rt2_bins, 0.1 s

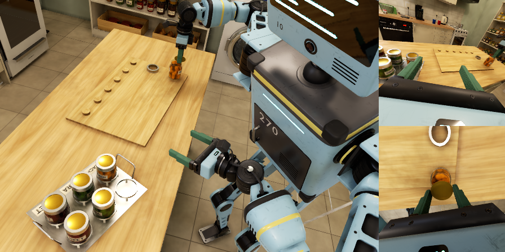R 138 -610 126, 0 1 -100, -57 -82 -1, 52. L 406 -83 200, 42 -89 -17, -91 -42 0, 92. Base. Camera 724 336 786, -44 -57 -70, -87 47 16

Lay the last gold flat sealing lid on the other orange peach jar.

0 129 127 126 128 128 128 139 128 128 128 128 128 128 41 128 128 128
